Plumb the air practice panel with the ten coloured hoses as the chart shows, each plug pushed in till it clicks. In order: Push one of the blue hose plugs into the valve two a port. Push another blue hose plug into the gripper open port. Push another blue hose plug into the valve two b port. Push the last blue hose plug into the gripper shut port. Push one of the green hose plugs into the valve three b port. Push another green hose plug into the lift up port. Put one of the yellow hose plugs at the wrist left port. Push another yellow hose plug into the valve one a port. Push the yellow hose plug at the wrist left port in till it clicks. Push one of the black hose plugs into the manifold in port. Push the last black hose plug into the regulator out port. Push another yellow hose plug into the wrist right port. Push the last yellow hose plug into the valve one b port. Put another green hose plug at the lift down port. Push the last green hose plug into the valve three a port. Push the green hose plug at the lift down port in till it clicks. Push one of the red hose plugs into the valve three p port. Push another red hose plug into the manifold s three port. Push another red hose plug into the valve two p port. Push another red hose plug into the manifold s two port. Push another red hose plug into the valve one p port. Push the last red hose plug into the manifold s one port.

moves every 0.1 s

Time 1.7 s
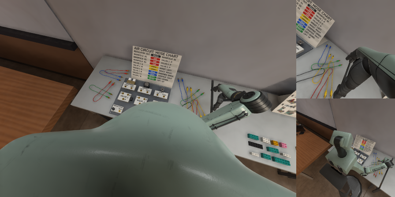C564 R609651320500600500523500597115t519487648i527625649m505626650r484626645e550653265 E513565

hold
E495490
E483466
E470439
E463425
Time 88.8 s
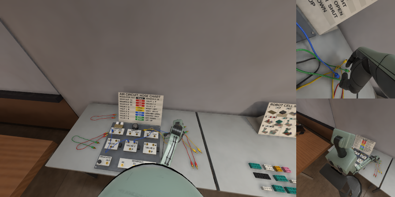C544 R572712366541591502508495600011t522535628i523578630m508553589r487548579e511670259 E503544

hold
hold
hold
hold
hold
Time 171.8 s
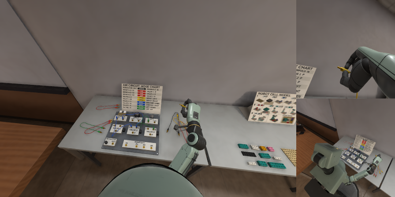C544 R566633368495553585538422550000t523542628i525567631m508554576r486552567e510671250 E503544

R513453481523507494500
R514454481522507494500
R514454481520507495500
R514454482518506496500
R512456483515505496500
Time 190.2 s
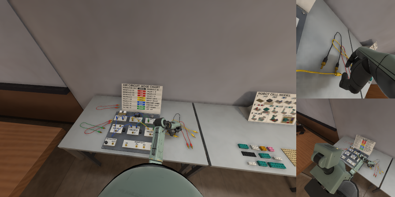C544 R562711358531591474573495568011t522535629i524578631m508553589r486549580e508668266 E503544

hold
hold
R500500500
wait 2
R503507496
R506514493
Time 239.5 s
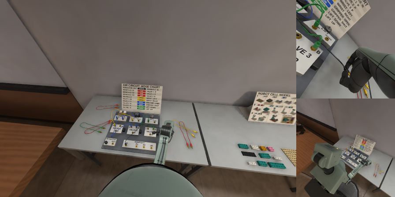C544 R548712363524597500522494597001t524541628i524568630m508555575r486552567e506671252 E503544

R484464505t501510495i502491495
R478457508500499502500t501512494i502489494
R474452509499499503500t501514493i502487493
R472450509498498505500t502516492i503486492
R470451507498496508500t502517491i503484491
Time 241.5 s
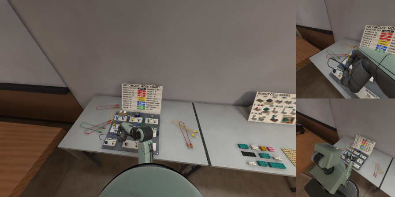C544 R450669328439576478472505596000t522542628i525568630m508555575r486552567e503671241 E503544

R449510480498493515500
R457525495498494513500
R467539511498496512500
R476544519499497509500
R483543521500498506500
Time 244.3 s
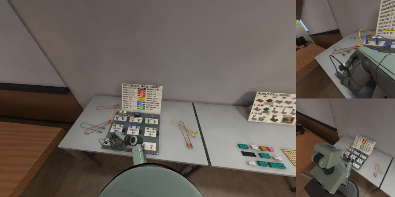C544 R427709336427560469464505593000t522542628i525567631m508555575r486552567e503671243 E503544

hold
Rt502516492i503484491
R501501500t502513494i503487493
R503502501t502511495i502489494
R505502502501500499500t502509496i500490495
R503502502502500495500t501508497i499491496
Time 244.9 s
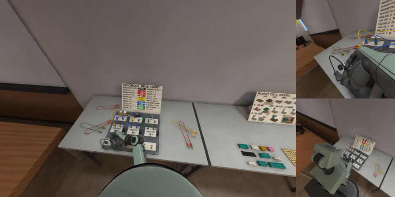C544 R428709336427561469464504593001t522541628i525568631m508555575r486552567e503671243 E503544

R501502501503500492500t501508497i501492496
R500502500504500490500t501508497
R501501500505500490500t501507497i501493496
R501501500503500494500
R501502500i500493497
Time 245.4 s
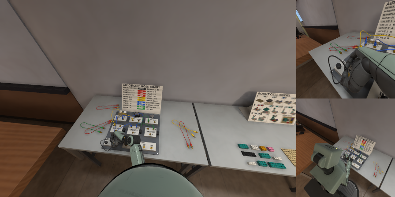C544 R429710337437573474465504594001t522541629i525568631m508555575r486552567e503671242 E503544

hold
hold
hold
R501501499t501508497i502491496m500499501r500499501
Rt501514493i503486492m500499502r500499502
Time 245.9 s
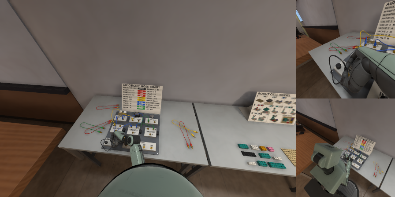C544 R429710337437573474465503594001t522541629i524568631m508554575r486552568e503671242 E503544

R501503499t502520490i504481488r500499501
R501505500t502520489i503481487
R501507500m500500499r500500499
R501509500
R501509500r500501499
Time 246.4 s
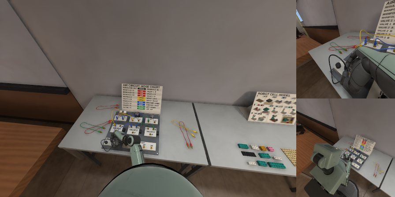C544 R429712337437573474465503594000t523542628i526568631m508554576r486551568e503671243 E503544

R501509500
R501507500500500499500
hold
hold
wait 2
R501505500t502518492i502483490m500500501r500499501
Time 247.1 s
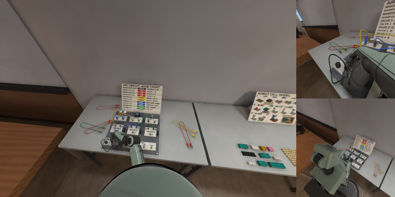C544 R429712337437573474465503594000t523542628i526568631m508554576r486552568e503671243 E503544

R501503500t501508496i501493495m500499506r500498505
R501502500t500498500i499506499m500501509r500499506
R501501500t500494501i499510500m500499511r500497509
R502500501t499493502i498510500m500500508r500498508
R502497501t499494501i498507500m500499505
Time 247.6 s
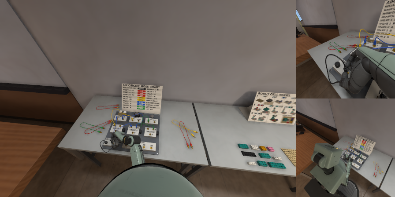C544 R430712337438574474465504594010t523536629i524577630m508553589r486548578e503671242 E503544

R505490502t499498500i498502500
R510481504i499499500
R517473506500500499500t500501500
R525469506500500497500i500499500
R535467508501501494500
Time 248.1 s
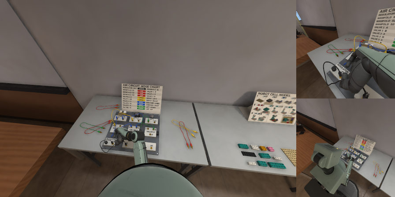C544 R440699340440576475466504594011t522535629i523578630m508552590r486548580e503671243 E503544

R544467509503501492500
R550470509503502490500
R554474509503502489500
R556479509503501488500
R558484510503502488500
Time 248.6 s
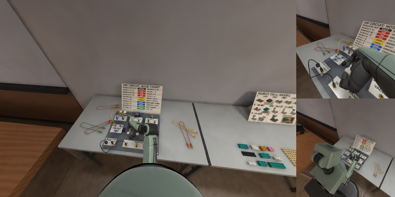C544 R469685345454587483471504596011t522535629i523578630m508552590r486548580e503671247 E503544

R558489510503502487500
R559492509503502487500
R560495510503502487500
R560498510503502487500
R559500510503502487500
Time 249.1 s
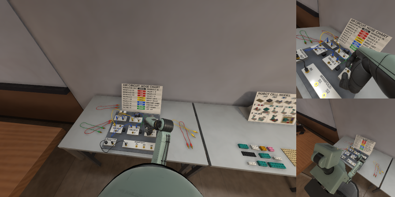C544 R503683350474596491476503597011t522535629i523578630m508552590r486548580e507670255 E503544

R559500509503502487500
R560499510504502486500
R560500510504502486500
R560500510504503487500
R560500510504503487500
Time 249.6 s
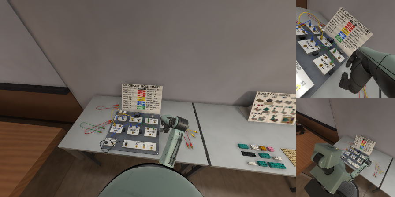C544 R537683355497600498482501598011t522535629i523578630m508552590r486548580e513669262 E503544

R560500510503502487500
R560500510503502487500
R560502510504503487500
R560506510504503487500
R559510509504502488500
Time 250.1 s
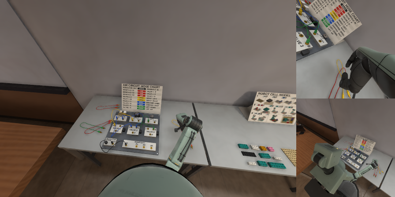C544 R570684361519598504486499599011t522535629i523578630m508552590r486548580e522666268 E503544

R558513509504502488500
R557518509504502488500
R553521509503502489500
R546524508503502491500
R539527507503502492500
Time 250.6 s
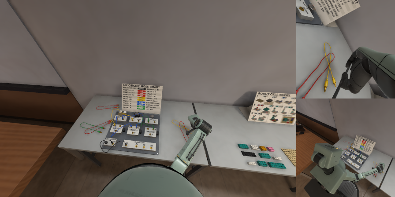C544 R600696365536593508489496599011t522535629i523578630m508552590r486548580e530664271 E503544

R530529505502501494500
R521528503
R512525502501500498500
R505522501
R501517500
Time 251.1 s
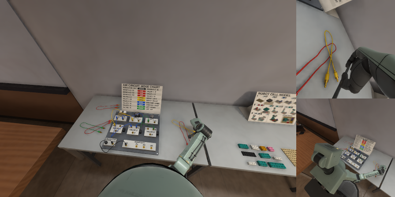C544 R608708367539592509489495599011t522535629i523578630m508552590r486548580e533662271 E503544

R499511500
R499505500
R500502500
hold
hold
hold
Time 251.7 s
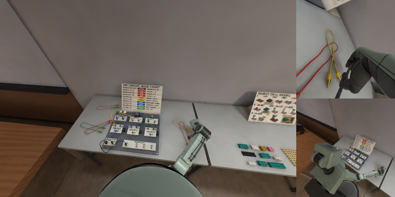C544 R608711367540591509489495599011t522535629i523578630m508552590r486548580e532663271 E503544

R505506501
R509514501
R511518501
R510518501
R506517500
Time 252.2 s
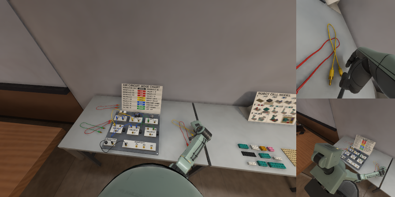C544 R612719367540591509489495599011t522535629i523578630m508552590r486548580e535661273 E503544

R502515500
R500511500
R500507500
R500504500
hold
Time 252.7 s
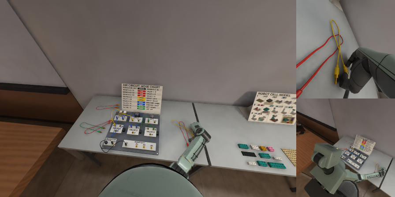C544 R613724367540591509489495599010t522536628i523578630m508552590r486548580e536660274 E503544

hold
Ri500498500
Rt500504500i500495500
hold
Ri501495500
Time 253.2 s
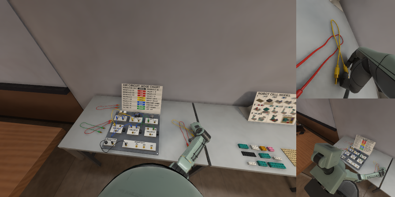C544 R613724367540591509489495599006t522538628i524574630m508552590r486548580e536660274 E503544

Ri500495500
Rt500501500i500498500
Rt500497500
Rt501504497i501494497m500500498r500500498
R500502500t502512494i503488493m500499496r500500496
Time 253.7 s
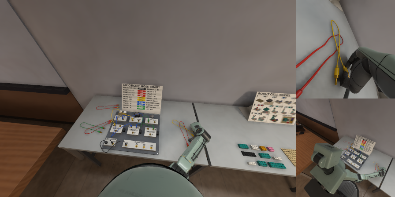C544 R613724367540591509489495599004t522539628i524571630m508552589r486548579e536660274 E503544

R500503500t503519491i504483490
R500504500t502515493i502487493m500500496r500500496
R500505500t503517492i503485493m500500496r500500497
Rm500500496r500500497
R500501500t503517492m500500496r500501497
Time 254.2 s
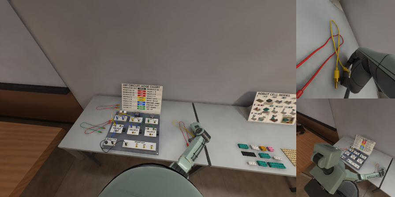C544 R614724368540591509489495599000t522541627i525568629m508552583r486548574e537660274 E503544

R500496500m500500496r500501497
R500489500
R500484500t503518491i503484491m500500497r500501497
R500483499t502514494i502488494m500501497r500501497
R500484500t502509496i501492496m500501497r500501497
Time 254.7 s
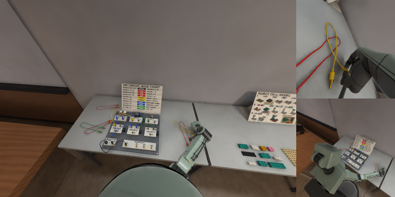C544 R613719367540591509489495599000t521541628i525568630m508552577r486550569e536661273 E503544

R501490501i501492496m500501498r500501498
Rm500502499r500502499
hold
hold
R498489500
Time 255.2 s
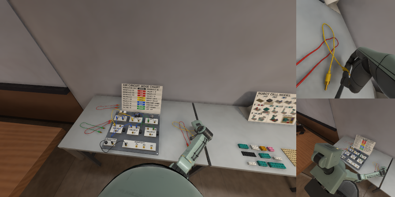C544 R613716367540591509489495599001t521541628i525568630m508555575r486552567e536661273 E503544

R496478500
R491470501t502510496
R485465502t503512495i502490495
R481457503t503514494i502488493
R478451504t503515493i502486492
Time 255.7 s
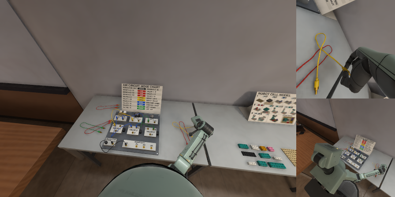C544 R608701368540591509489494599000t522542628i526568631m508555575r486552567e533662273 E503544

R476448504t503517491i502484490
R475448504t504519490i504482489
R475447504
R475447504t504520489i503481488
R475447504i504482489
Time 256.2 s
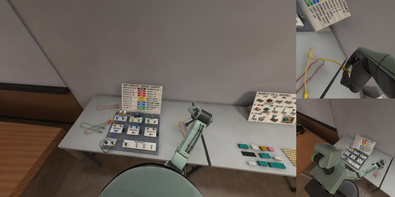C544 R593669370540591510489494599000t522542628i525567631m508555575r486552567e532661277 E503544

R475446505
R474447505
R471451505
R462466507
R453485510
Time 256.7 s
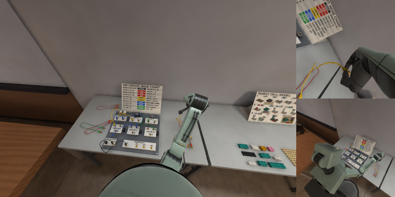C544 R580644372540591510489494599000t522542628i525567631m508555575r486552567e532655289 E503544

R449507511
R449522511500501502500
R451528511504505506500
R453528510507509511500
R457526509509512515500
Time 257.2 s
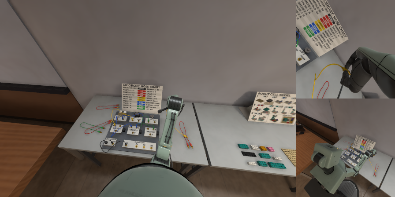C544 R549654379533594511498489599000t522542628i525567631m508555575r486552567e517661284 E503544

R462523508511514518500
R467521507512515519500
R470519506513516519500
R472518505513516520500
R474517505512515519500
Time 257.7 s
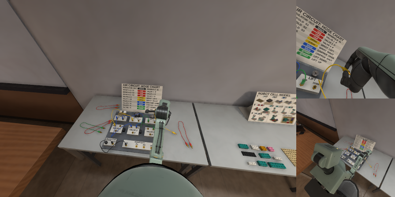C544 R529665384504596527534473590000t522542628i525567631m508555575r486552567e508667270 E503544

R474517505512515519500
R475517505512516519500
R476516504511515518500
R476515504511514517500
R477515504510514516500
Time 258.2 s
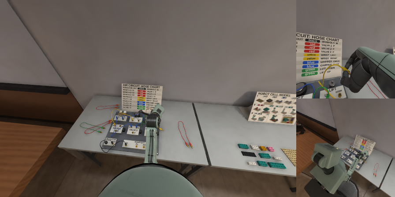C544 R516673387484587547564473572000t522542628i525567631m508555575r486552567e504670257 E503544

R478515504510513516500
R478514504510512515500
R478515504509511514500
R477515504508511514500t504518491i504483489
R477515504508511513500t504519490i504481488
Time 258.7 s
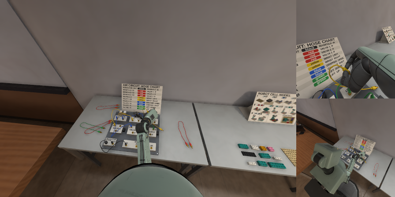C544 R502682391475569568587485547000t522542628i524567631m508555575r486552567e502671252 E503544

R475516505507510512500t504517491i504483489
R473517505507509512500t503514494i503486492
R472519506506508510500t502509496i502490495m500500499r500500499
R472521506505506508500i502491495
R474522506503504506500r500499500
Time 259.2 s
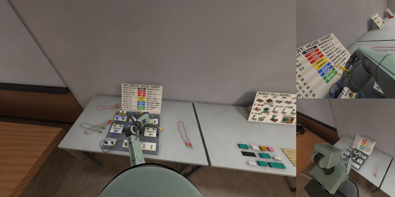C544 R487691394475554580595498531000t522542629i525567631m508555575r486552566e499670255 E503544

R477523505501502503500m500500501r500500501
R484523503t503510495i502490494
R492523501t502509496
R497518500i501491495
R499512500
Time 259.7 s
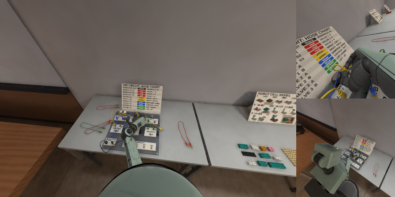C544 R479703396475553581596500529000t523542629i525567631m508555576r486552567e497670259 E503544

R500507500
Rt501510496
hold
hold
hold
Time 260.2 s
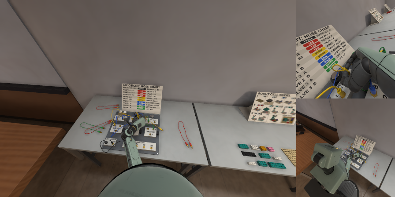C544 R479705396475553581596500529000t522542629i524567631m508555576r486552567e497670259 E503544

R501504500500504500500
R501506500501507499500
R500506500501505499500
R500506500
R500505500
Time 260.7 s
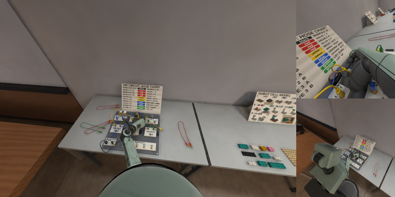C544 R480708396481553583597499523000t522542629i524567631m508555576r486552567e495669261 E503544

R500504500
R500504500
R500504500
Rt501511495i502490494
Rt502513494i503488493
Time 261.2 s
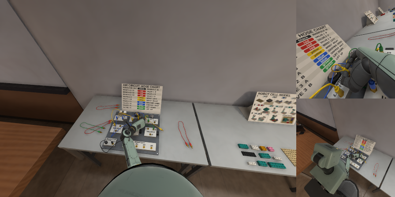C544 R480709396481553583597499523000t522542629i525567631m508555576r486552567e495669262 E503544

Rt502515493i503486492
Rt502517492i503484491
Rt502519490i501483490
Rt502521489i501482488
Ri504481488
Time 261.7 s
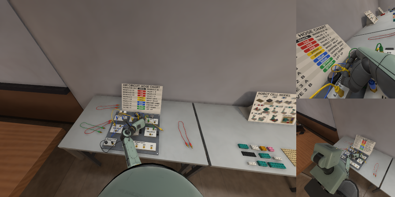C544 R480709396481553583597499523000t522542629i525567631m508555576r486552567e495669262 E503544

hold
hold
hold
hold
hold
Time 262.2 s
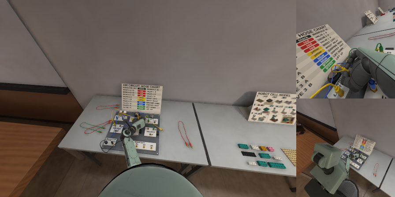C544 R480709396481553583597499523000t522542629i525567631m508555576r486552567e495669262 E503544

hold
hold
hold
Rt503520490i504482489
Rt502516492i503485491
